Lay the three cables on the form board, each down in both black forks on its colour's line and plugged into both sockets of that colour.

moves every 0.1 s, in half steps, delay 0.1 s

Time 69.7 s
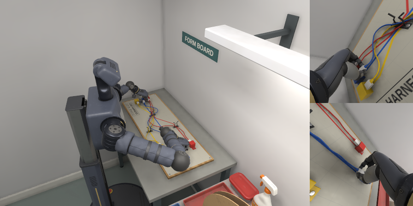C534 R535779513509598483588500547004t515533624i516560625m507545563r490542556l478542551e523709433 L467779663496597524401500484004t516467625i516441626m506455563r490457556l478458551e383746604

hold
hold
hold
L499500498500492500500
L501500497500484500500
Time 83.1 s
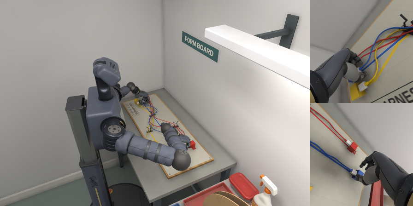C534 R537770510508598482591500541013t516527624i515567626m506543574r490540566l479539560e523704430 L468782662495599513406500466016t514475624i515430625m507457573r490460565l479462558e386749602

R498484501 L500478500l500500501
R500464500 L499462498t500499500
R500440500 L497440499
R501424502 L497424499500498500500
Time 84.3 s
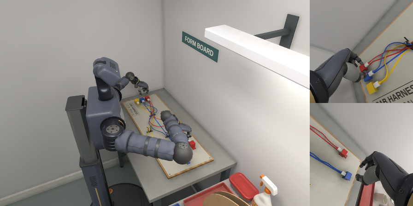C534 R537747510508598482592500540013t516527624i515567626m506543574r490540566l479539560e524692429 L468759662495599513406500466014t515473624i515433626m507456574r490460566l479461559e387743610

hold
hold
hold
hold
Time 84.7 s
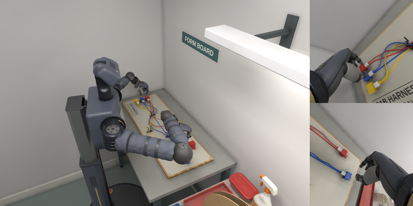C534 R537748510508598482592500540013t516527624i515567626m506543574r490540566l479539560e524692429 L468759662495599513406500466014t515473624i515433626m507456574r490460566l479461559e387743610

hold
hold
hold
hold
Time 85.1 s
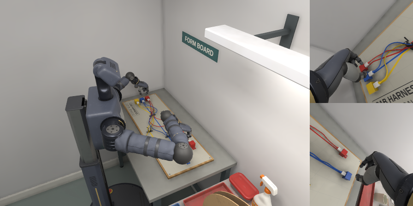C534 R537748510508598482592500540013t516527624i515567626m506543574r490540566l479539560e524692429 L468759662495599513406500466014t515473624i515433626m507456574r490460566l479461559e387743610

done
